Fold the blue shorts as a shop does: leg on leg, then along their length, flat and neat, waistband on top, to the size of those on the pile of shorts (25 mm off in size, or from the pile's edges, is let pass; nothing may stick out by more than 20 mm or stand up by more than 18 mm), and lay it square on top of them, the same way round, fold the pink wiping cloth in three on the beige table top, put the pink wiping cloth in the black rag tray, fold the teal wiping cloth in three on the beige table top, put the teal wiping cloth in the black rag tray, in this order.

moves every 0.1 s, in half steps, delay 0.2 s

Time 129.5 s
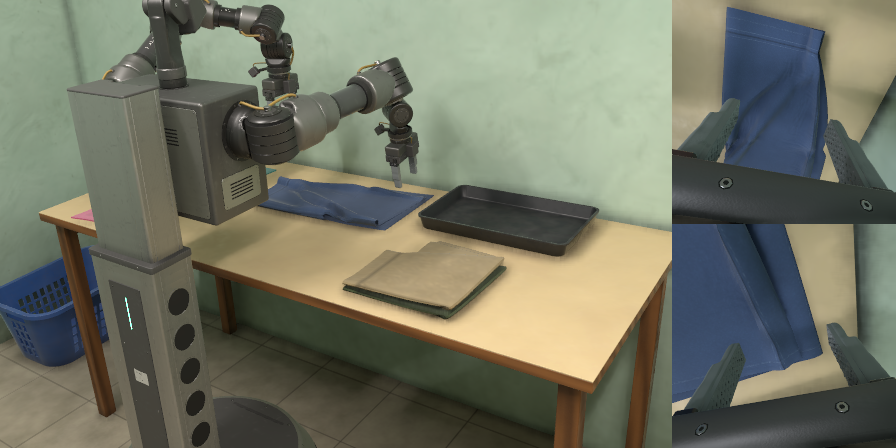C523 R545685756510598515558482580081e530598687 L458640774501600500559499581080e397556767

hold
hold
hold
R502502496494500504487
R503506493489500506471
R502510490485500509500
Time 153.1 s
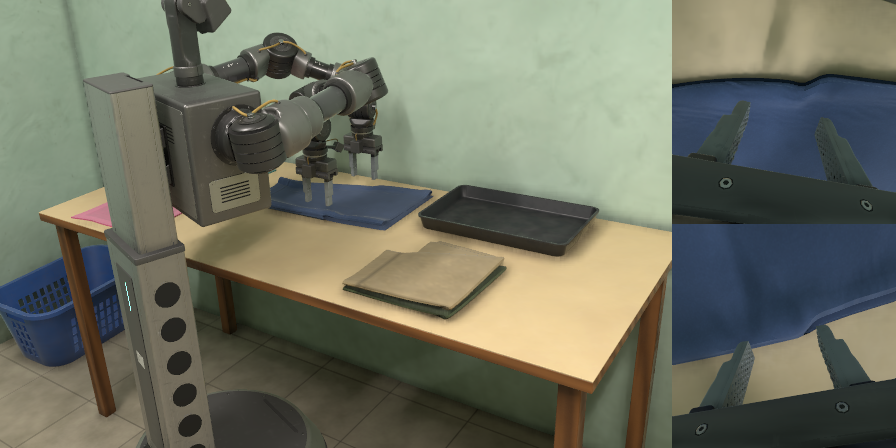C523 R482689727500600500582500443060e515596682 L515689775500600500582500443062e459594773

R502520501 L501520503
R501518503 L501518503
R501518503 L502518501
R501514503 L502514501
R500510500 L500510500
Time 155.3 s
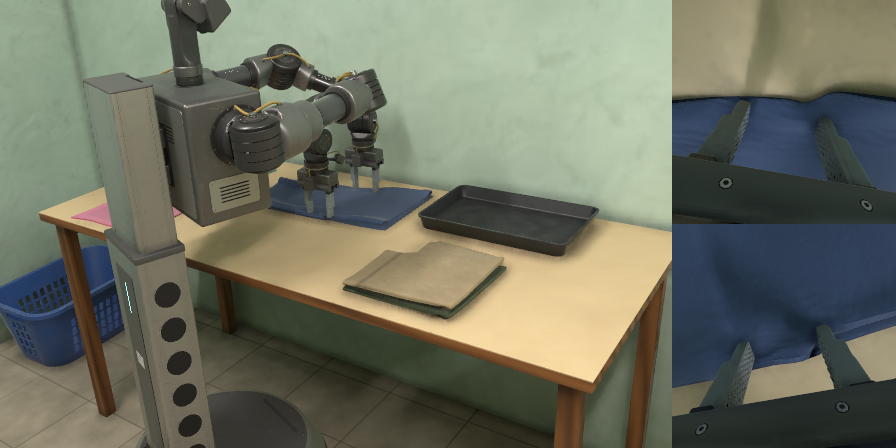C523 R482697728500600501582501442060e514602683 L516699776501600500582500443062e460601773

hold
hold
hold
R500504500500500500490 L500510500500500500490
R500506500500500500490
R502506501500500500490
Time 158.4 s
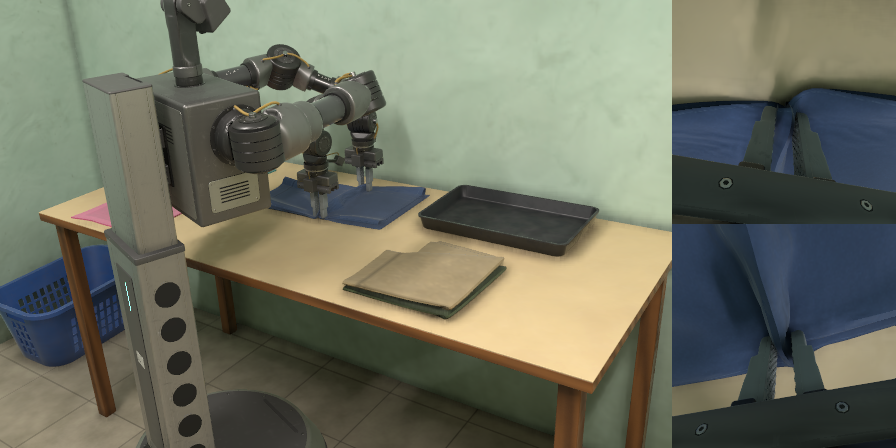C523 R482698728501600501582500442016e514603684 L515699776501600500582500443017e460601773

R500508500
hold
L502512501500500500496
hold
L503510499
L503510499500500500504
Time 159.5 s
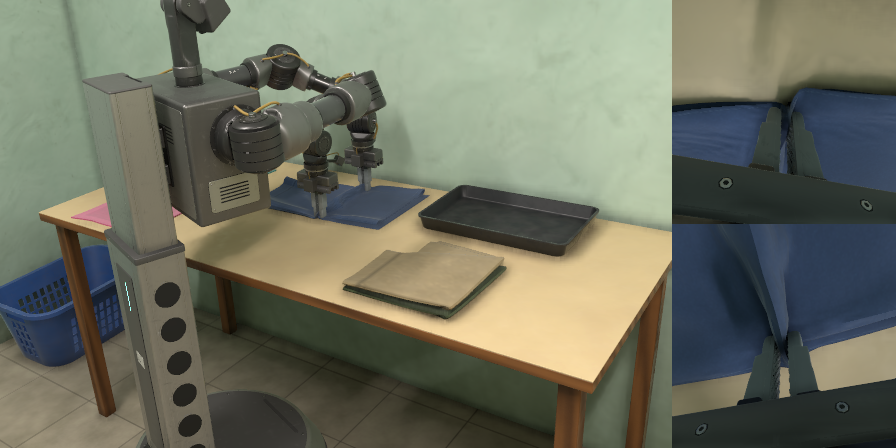C523 R482698728501600501582500443009e514603683 L515698776501600501582500443008e460601773

hold
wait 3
R500504500 L502506501
R500492500e500488500 L502492501e501490498
R500474500e500470500 L503474499e503470499
R500454500e501454498 L503454499500500500500e503452497
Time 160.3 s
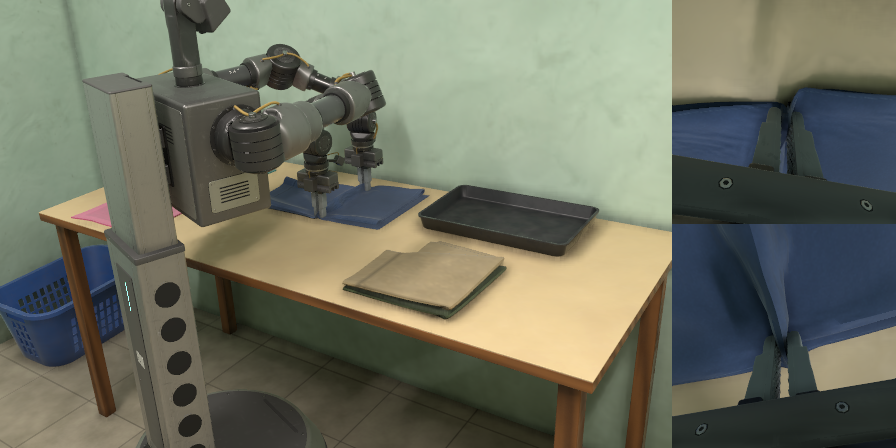C523 R482697728500600500582500443006e514602684 L515698776500600500582500443007e460600773

R498446499e501450498 L498446499e500450500
R498450499e503452499 L498448499e499454502
R498454499e500456500 L500454500e499456502
R500460500e500458500 L502460501e503456499
R500470500e500466500 L500470500e503466497
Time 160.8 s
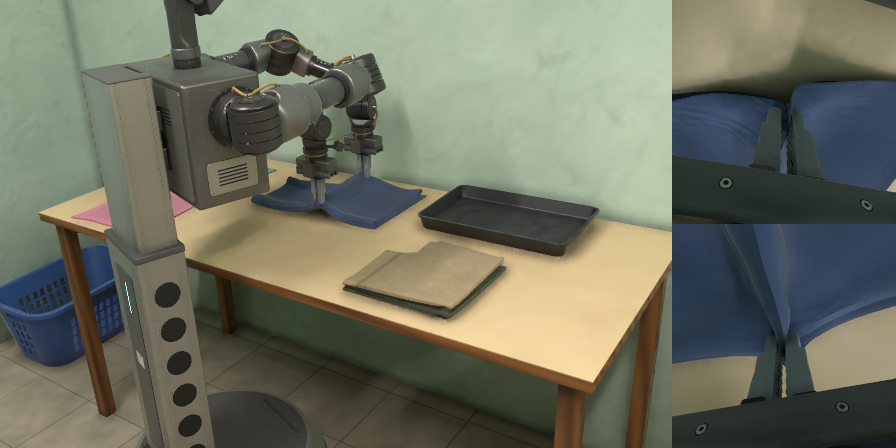C523 R482685728500600500582500443006e514590683 L515686776500600500582500443007e460588773

Re499482502
hold
hold
hold
hold
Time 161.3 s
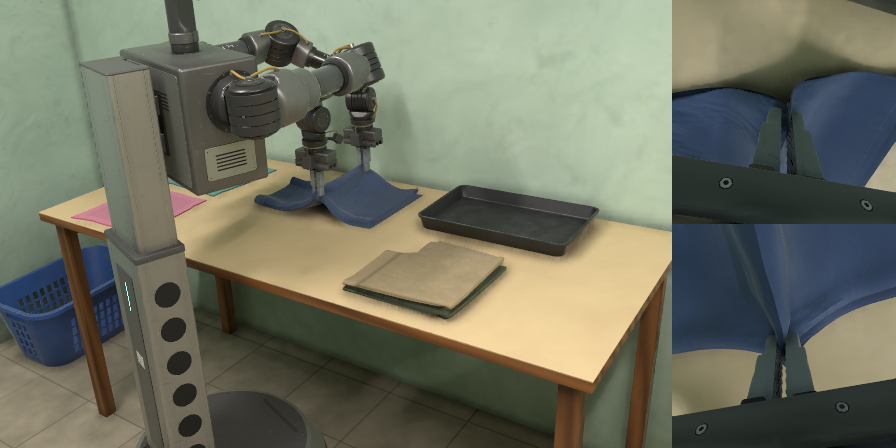C523 R482682728500600500582500443006e514586684 L515682776500600500582500443007e460584773

hold
hold
hold
R500496500 L500496500
R501488498e503488499 L500488500e501488498
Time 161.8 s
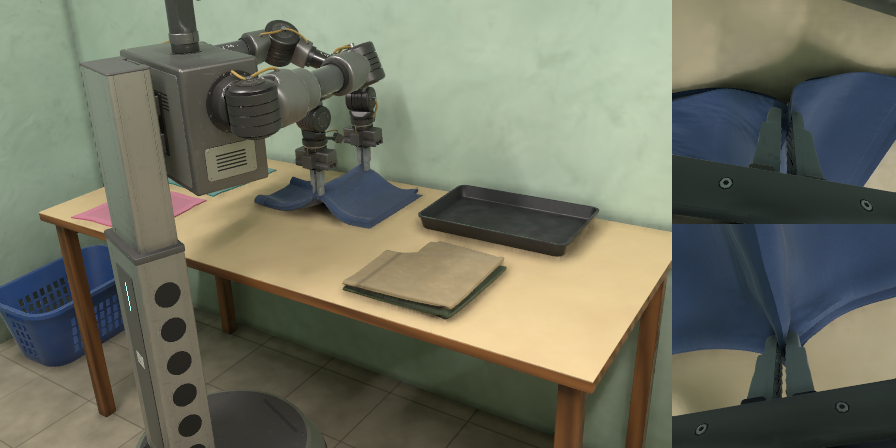C523 R482682728500600500582500443006e514586684 L515682776500600500582500443007e460584773

R499476497e503476499 L500476500e501476498
R498466499e501466498 L500464500e502464501
R498456499e500458500 L500454500e500456500
R500448500e503452499 L500448500e500452500
R499450497e503454499 L498452499e500454500
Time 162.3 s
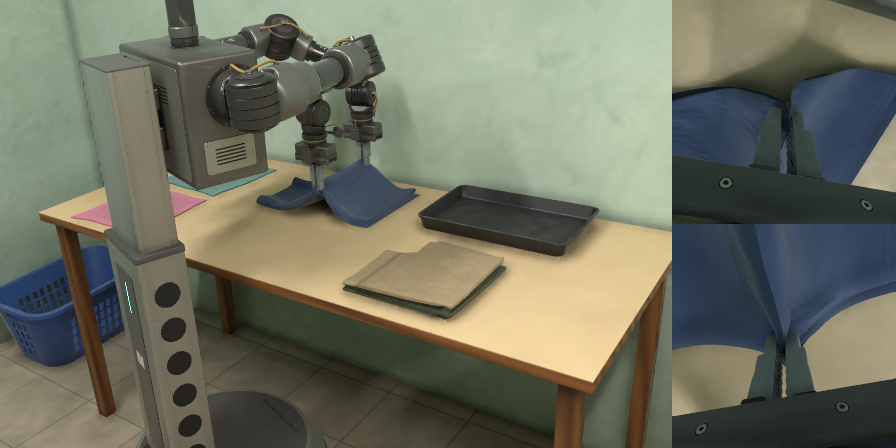C523 R482675728500600500582500442006e514579684 L516675776501600500582500443007e460577773

R500450500e501450498 L500450500e502450501
R498452499e500452500 L500450500e501452498
R500454500e500456500 L501454498e500456500
R498458499e501460498 L501458498e502458501
R500458500e500456500 L500458500e502456501
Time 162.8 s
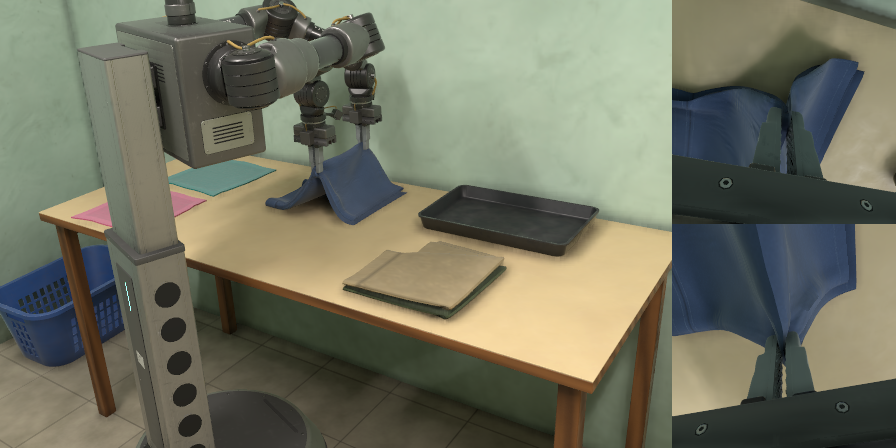C523 R482663728500600500582500443006e514568683 L516663776500600500582500443007e460565773

R500452500e500450500 L500450500e500452500
R500454500e500454500 L500452500e499454502
R499456497e501458498 L500456500e502458501
R499456497e501458498 L498458499e502456501
R498452499e501452498 L500452500e502452501
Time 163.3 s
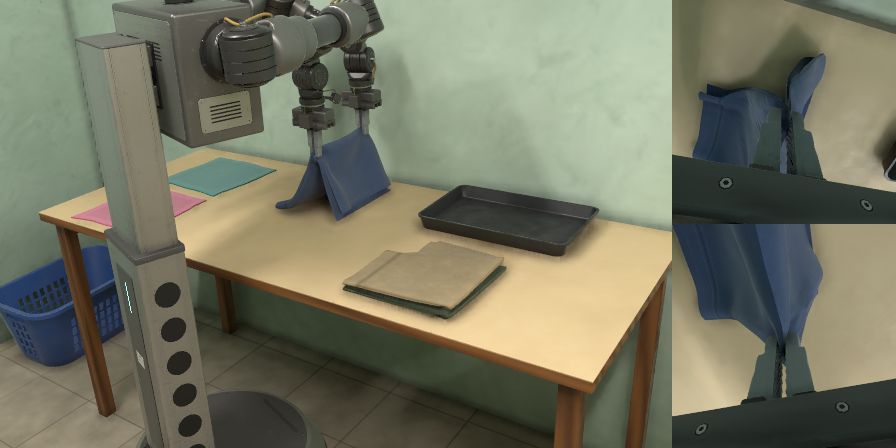C523 R482651728500600500582500443006e514556683 L516652776500600500582500443007e460554773

R500452500e500452500 L500450500e500452500
R500456500e500454500 L500454500e500456500
R498460499e500460500 L498460499e500462500
R498458499e500458500 L500458500e502456501
R500454500e501454498 L500454500e502452501
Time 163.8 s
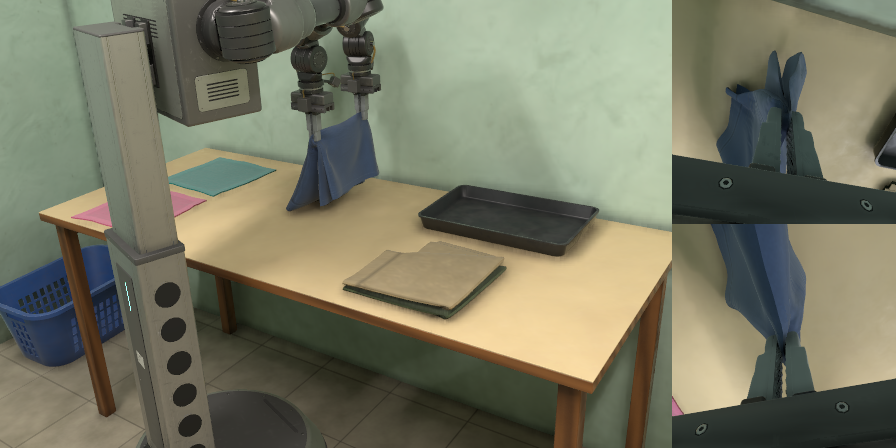C523 R482640728500600500582500443006e514545684 L516641776500600500582500443007e460543773

R501452498e501452498 L501452498e502452501
R499456497e500456500 L499456497e501456498
R499466497e500464500 L498466499e503464499
R498478499e500476500 L500478500e503476499
hold
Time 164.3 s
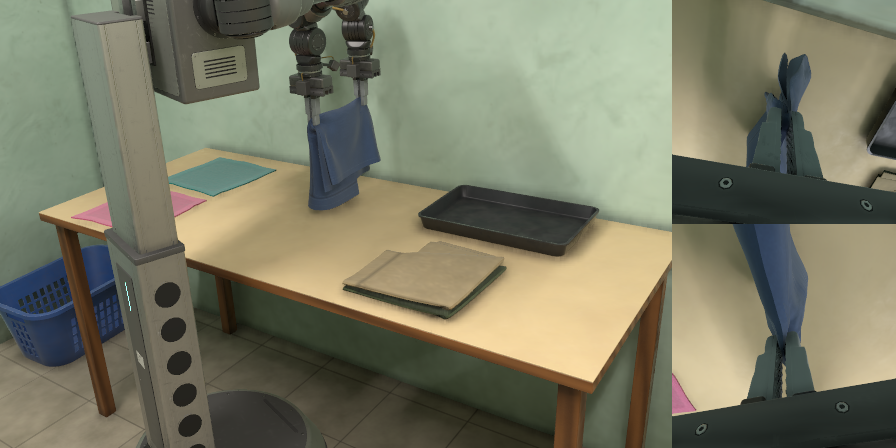C523 R482630728500600500582500443006e514534684 L515630776500600500582500443007e460532773

L500498500
hold
hold
hold
hold
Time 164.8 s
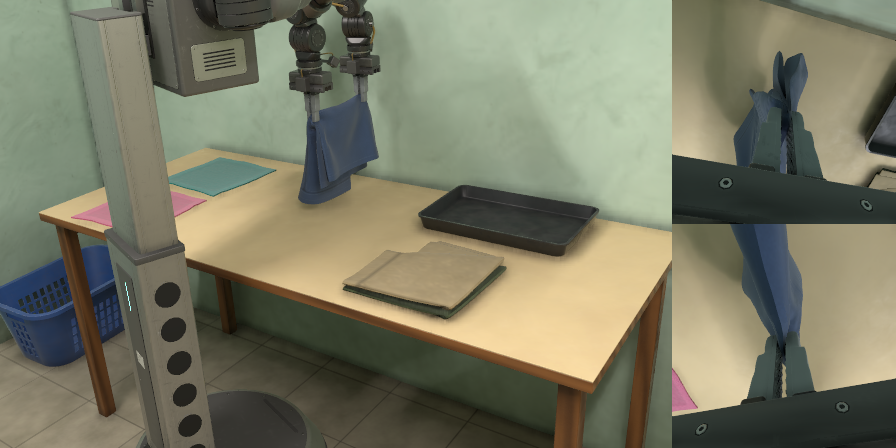C523 R482629728500600500582500443006e514533684 L516629776500600500582500443007e460531773

hold
hold
hold
hold
hold
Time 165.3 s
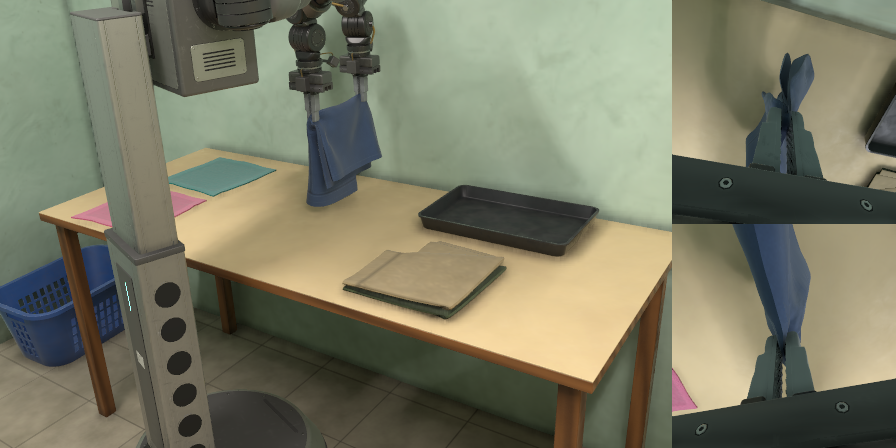C523 R482629728500600500582500443006e514533684 L516629776500600500582500443007e460530773

hold
hold
hold
hold
hold
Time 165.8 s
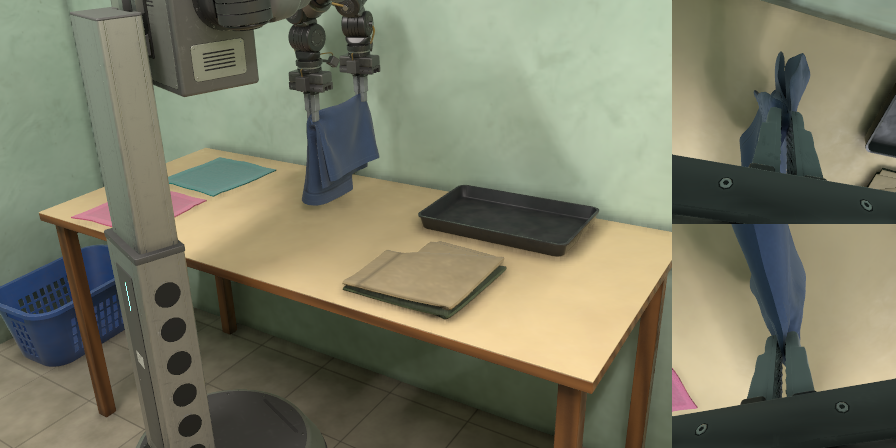C523 R482629728500600500582500443006e514533684 L516629776500600500582500443007e460530773

hold
hold
hold
hold
hold
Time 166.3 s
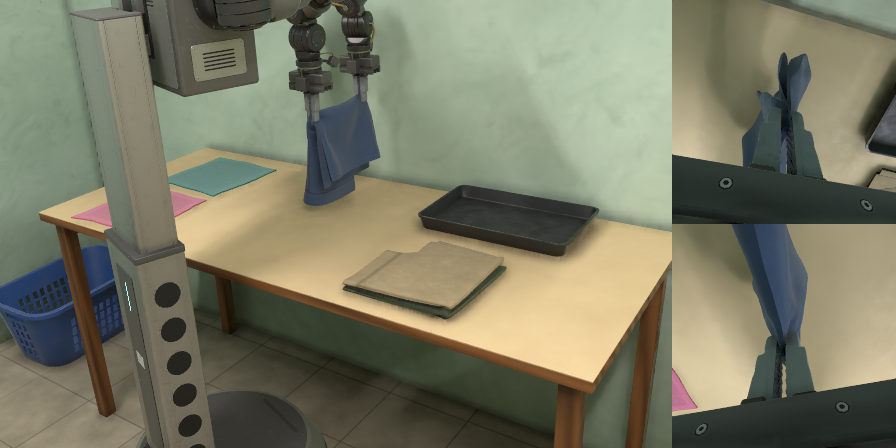C523 R482629728500600500582500443006e514533684 L516629776500600500582500443007e460530773

hold
hold
hold
hold
hold
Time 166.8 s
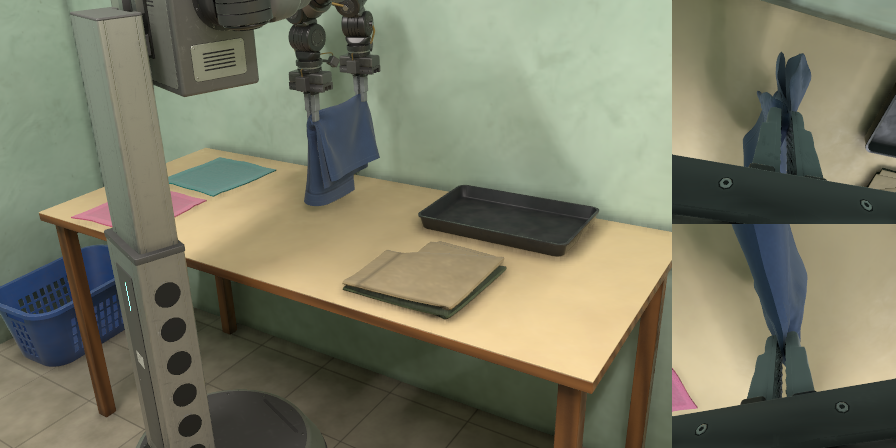C523 R482629728500600500582500443006e514533684 L516629776500600500582500443007e460530773

hold
hold
hold
hold
hold
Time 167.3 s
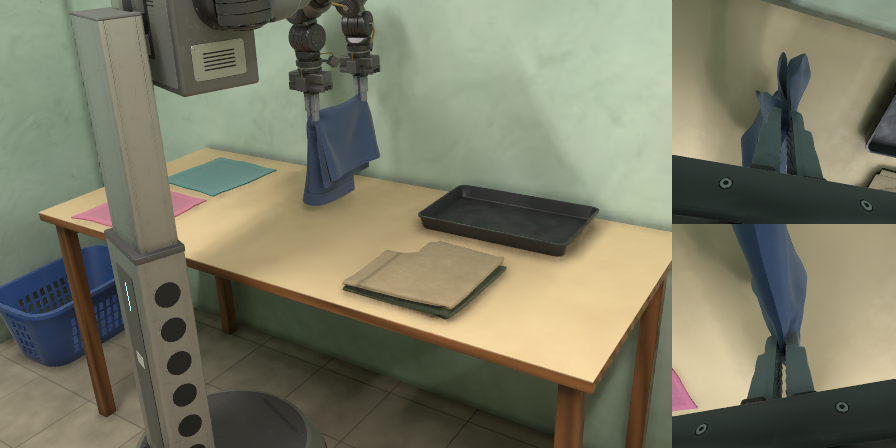C523 R482629728500600500582500443006e514533684 L516629776500600500582500443007e460530773

hold
hold
hold
hold
hold
hold
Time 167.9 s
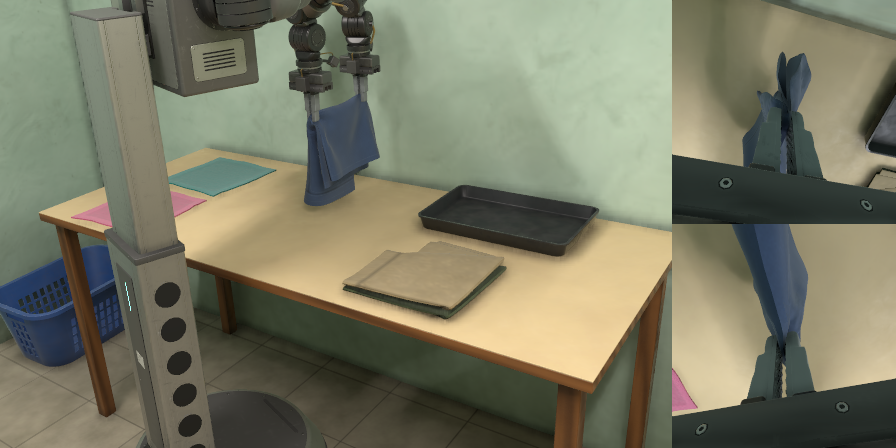C523 R482629728500600500582500443006e514533684 L516629776500600500582500443007e460530773

hold
hold
hold
hold
R499498497500500500508 L500498500500500500508
hold
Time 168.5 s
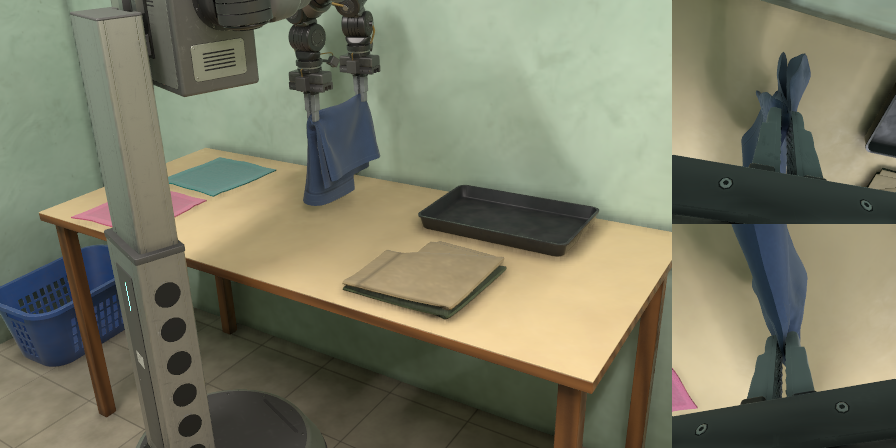C523 R482629728500600500582500443006e514533684 L516629776500600500582500443007e460530773

R497498497500500500506 L500498500500500500504
R497500497
R498500495500500500490 L501500503500500500490
R498498495
R496498494
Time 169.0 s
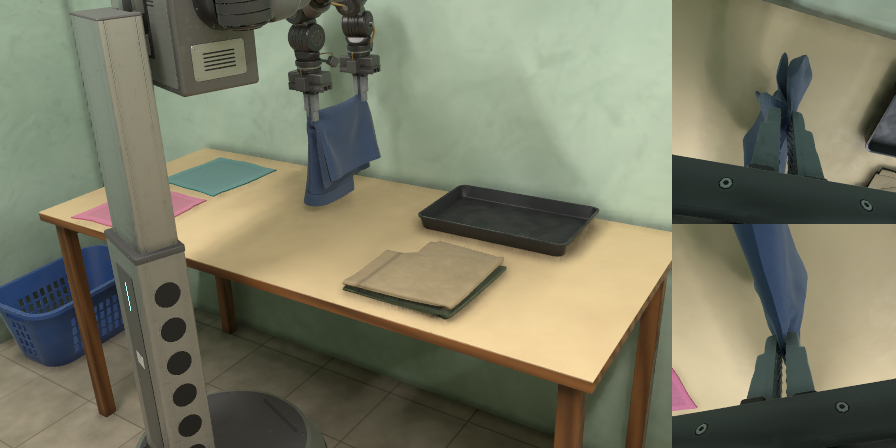C523 R482629728500600500582500443005e514533684 L516629777500600500582500443007e460531772

hold
R494500493 L503498503
R500500500500500500500 L500498500500500500500
R500500500
hold
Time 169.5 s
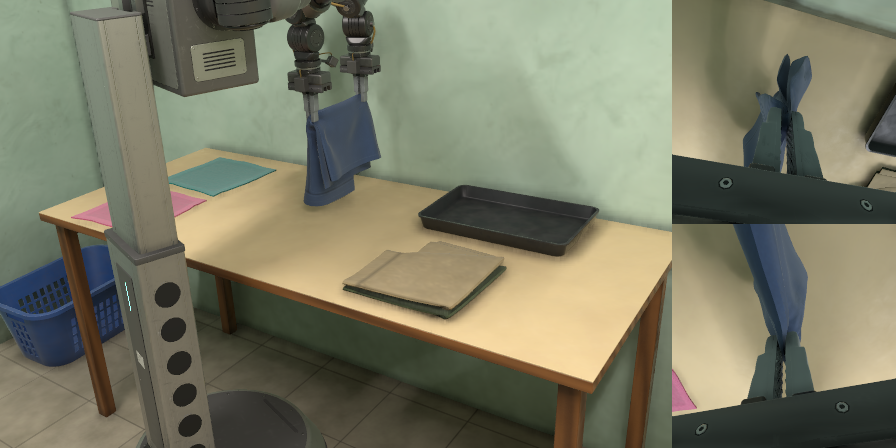C523 R482629727501600501582500442005e514533683 L516629776500600499582500443007e460531772

L500498500
hold
hold
hold
hold
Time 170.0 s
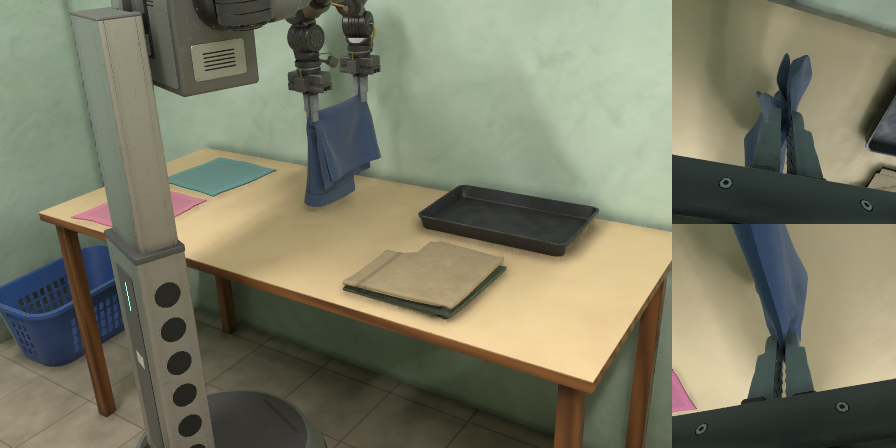C523 R482629727501600501582500443005e514533683 L516629776500600499582500443007e460531772

hold
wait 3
L500498500503500499500
R498498499499500502500 B500500503
B499500509
B499500518
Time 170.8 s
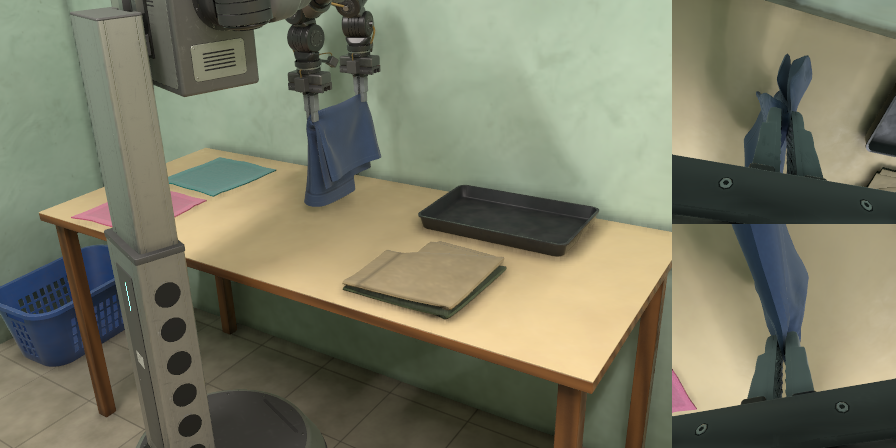C523 R482629728501600501582500443005e514533684 L515629777500600500582500443007e460531773

B498500527
R496498500 L497498503 B498500535
B497500542
B497500549
L497498501 B497500555
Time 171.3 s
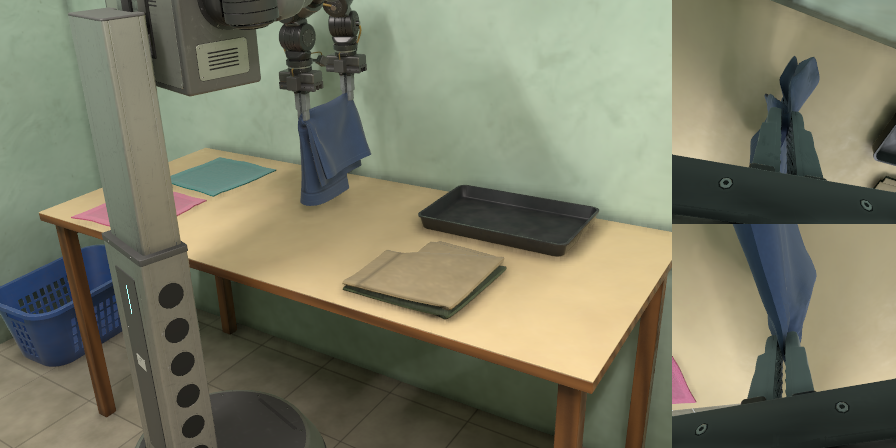C523 R472629734500600501587500451005e510533694 L501629786500600500588500452007e446531777

R496498498 B496500561
B496500567
L497498501 B495500571
B495500577
L497498501 B495500580
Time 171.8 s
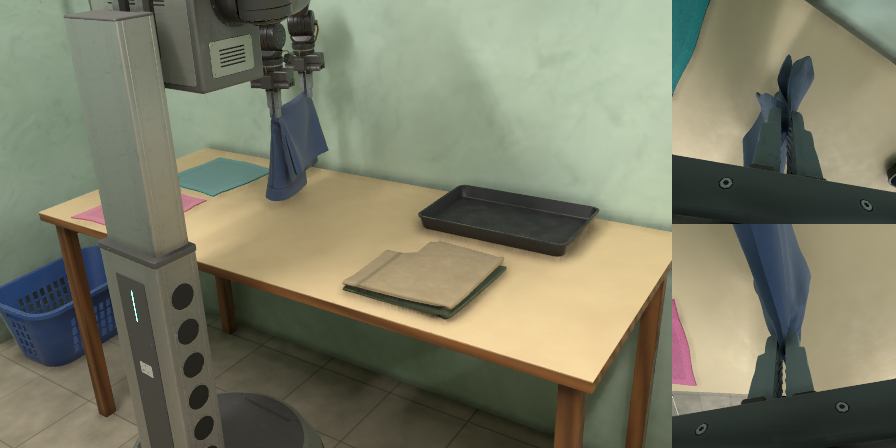C523 R450629745500600501596500472005e495533714 L466629803500600500596500473007e415531781

L498496499 B495500584
B494500584
B494500586
B494500588
B495500587
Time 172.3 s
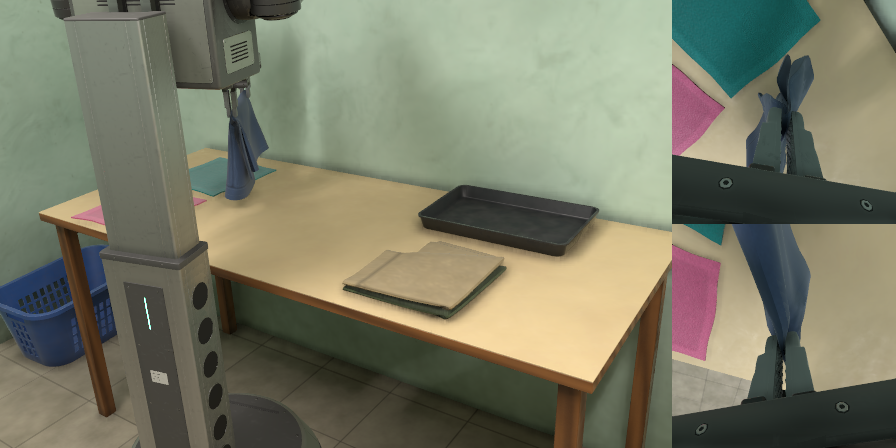C523 R417629752500600501600500502005e470533735 L416629811500600500600500503007e373530775

B495500585
B494500585
B494500581
B495500579
B495500573
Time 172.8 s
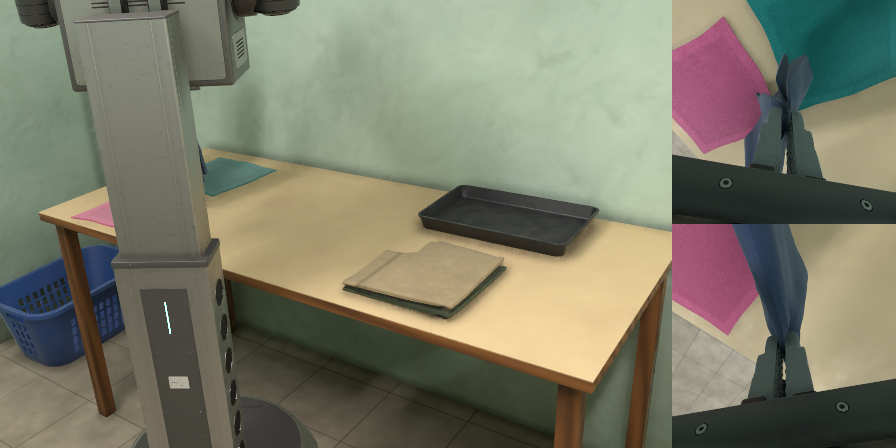C523 R384629748500600500595500532005e439533748 L364629804500600500594500533007e335530757

B495500568
B496500563
B497500558
B497500550
B497500544
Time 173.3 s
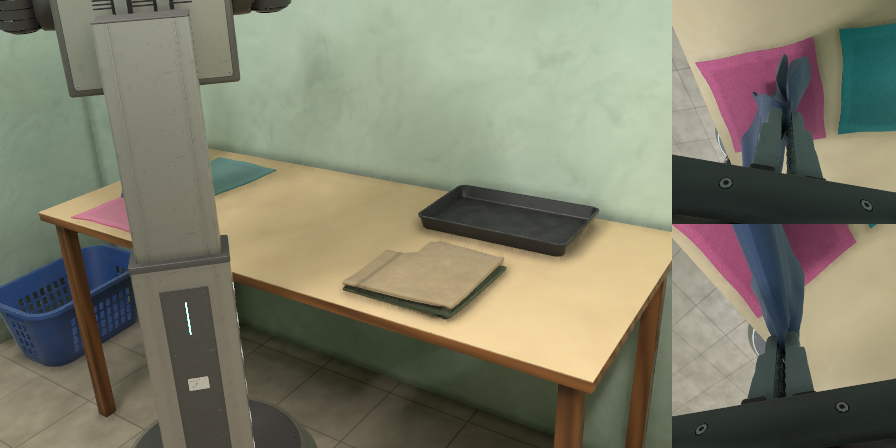C523 R359629738500600500584500554005e413533752 L326629787500600500584500555007e309530734

L504498502 B497500536
R504498500 B497500528
B498500520
B499500512
R504500502 L503500503 B498500504
